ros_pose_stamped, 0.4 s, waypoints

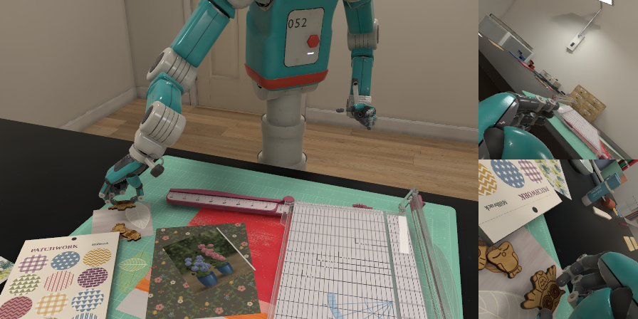R 253 -457 27, 3 -2 -100, -25 -97 2, 13, tips 11 15 72, 11 47 73, 4 29 45, -6 26 41, -14 26 36. L 168 90 72, 30 -94 17, -94 -32 -10, 63, tips 10 8 81, 14 -69 82, 3 -70 83, -8 -70 80, -19 -69 68. Camera 928 -519 456, -81 34 -47, 40 92 -1
right_pose: {position: {x: 0.2530, y: -0.4567, z: 0.0268}, orientation: {x: 0.992, y: -0.125, z: 0.016, w: 0.010}}
right_gripper: {position: 0.0132}
right_thumb: {thumb_x: 0.0106, thumb_y: 0.0150, thumb_z: 0.0721}
right_index: {index_x: 0.0112, index_y: 0.0472, index_z: 0.0729}
right_middle: {middle_x: 0.0041, middle_y: 0.0290, middle_z: 0.0454}
right_ring: {ring_x: -0.0061, ring_y: 0.0261, ring_z: 0.0409}
right_little: {little_x: -0.0144, little_y: 0.0260, little_z: 0.0363}
left_pose: {position: {x: 0.1683, y: 0.0902, z: 0.0723}, orientation: {x: 0.502, y: -0.406, z: 0.638, w: 0.420}}
left_gripper: {position: 0.0634}
left_thumb: {thumb_x: 0.0099, thumb_y: 0.0076, thumb_z: 0.0813}
left_index: {index_x: 0.0139, index_y: -0.0694, index_z: 0.0821}
left_middle: {middle_x: 0.0026, middle_y: -0.0697, middle_z: 0.0827}
left_ring: {ring_x: -0.0083, ring_y: -0.0702, ring_z: 0.0802}
left_little: {little_x: -0.0186, little_y: -0.0686, little_z: 0.0676}

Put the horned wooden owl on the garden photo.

right_pose: {position: {x: 0.3478, y: -0.3774, z: 0.0319}, orientation: {x: 0.999, y: -0.027, z: 0.017, w: 0.010}}
right_gripper: {position: 0.0000}
right_thumb: {thumb_x: 0.0109, thumb_y: 0.0184, thumb_z: 0.0719}
right_index: {index_x: 0.0117, index_y: 0.0435, index_z: 0.0719}
right_middle: {middle_x: 0.0040, middle_y: 0.0290, middle_z: 0.0453}
right_ring: {ring_x: -0.0062, ring_y: 0.0261, ring_z: 0.0414}
right_little: {little_x: -0.0143, little_y: 0.0260, little_z: 0.0362}
left_pose: {position: {x: 0.1683, y: 0.0902, z: 0.0722}, orientation: {x: 0.501, y: -0.406, z: 0.638, w: 0.420}}
